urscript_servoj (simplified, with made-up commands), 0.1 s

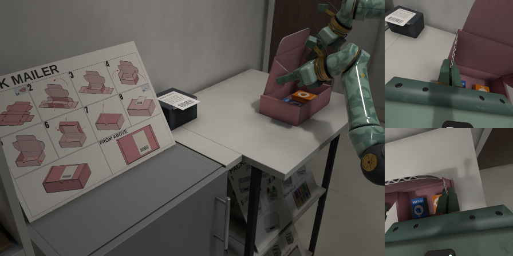R joints 87 27 -77 102 84 -108 106, 593 -95 150, 55 -1 -84, -1 -100 0, 2. L joints 36 7 -37 114 12 -97 68, 592 96 128, 89 3 -46, 4 -100 1, 2. Torso joints 279. Base. Camera 110 1054 542, 57 -66 -49, -76 -66 -1
right: servoj([1.5253, 0.4684, -1.3403, 1.7767, 1.4581, -1.8919, 1.8464])
right: rq_move(250)
left: servoj([0.6226, 0.1305, -0.6410, 1.9862, 0.2088, -1.6955, 1.1946])
left: rq_move(250)
set_torso([0.279])
set_base([0.000, 0.000, 0.0000])

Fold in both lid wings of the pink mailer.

right: servoj([1.4917, 0.4685, -1.3869, 1.8686, 1.3121, -1.9138, 2.0252])
right: rq_move(255)
left: servoj([0.5735, 0.1380, -0.7203, 1.9742, -0.0084, -1.5994, 1.3073])
left: rq_move(255)
set_base([0.000, 0.000, 0.0001])
